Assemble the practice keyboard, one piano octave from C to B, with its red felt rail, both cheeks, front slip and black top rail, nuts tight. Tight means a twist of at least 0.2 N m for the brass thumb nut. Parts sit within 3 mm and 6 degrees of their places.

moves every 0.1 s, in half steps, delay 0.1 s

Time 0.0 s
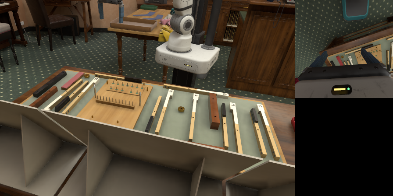C534 R460572520499600500587501450110e539484561

hold
B503500504
B512500513
B523501528
R499502494 B534501544
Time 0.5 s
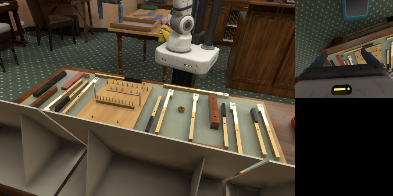C534 R459572517499600500587501451110e538484559

R501502494 B541502556
B546502566
R501500496 B547503571
B544504572
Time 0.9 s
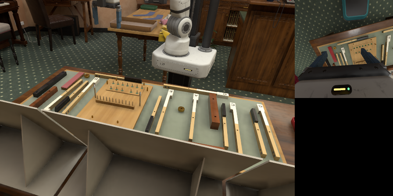C534 R459572491499600500592501460110e534484543

B538505565
B529506550
B515507529
R499498506
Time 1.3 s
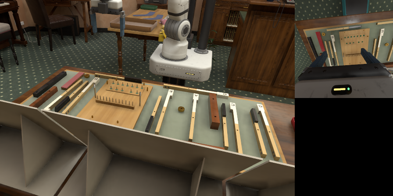C534 R465572463499600500597501474110e531484525

R499498510
hold
hold
hold
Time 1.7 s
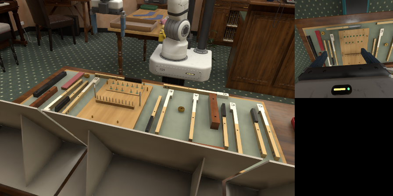C534 R465572464499600500597501475110e531484524

hold
hold
R496502499500500500460 B500500500
R481514504500500500460
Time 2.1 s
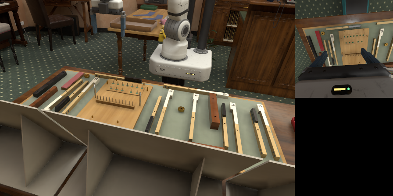C534 R465572464499600500597501475110e531484524

R463530507500500500460
R436548512500500500460
R419562516500500500460
R411570518500500500460
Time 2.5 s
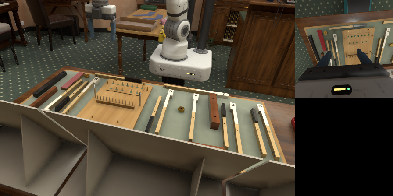C534 R456579465500600500597500475078e526486521

R409570518500500500465
R409570518
R407570516
R409570516
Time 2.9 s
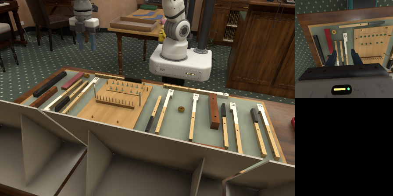C534 R438593469500600500597500475042e510492515

R413570517
R425574514
R440578510
R461576507
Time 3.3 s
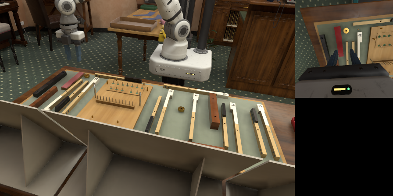C534 R422608472500600500597500475038e494501511

R477572505
R490560503
R498548502500498500500
R500526500
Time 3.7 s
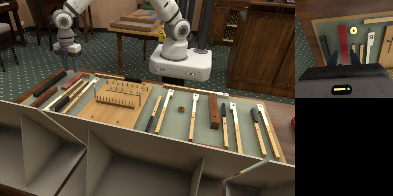C534 R417621473500600500597500475038e486509508

hold
hold
R502500500
hold
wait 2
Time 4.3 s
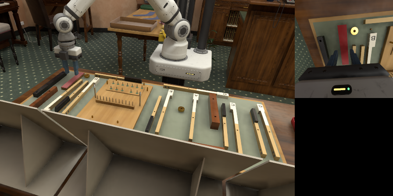C534 R417624473500600500597500476038e484510507

R502510500
R502520500
R502528500
R500526500
R500526500
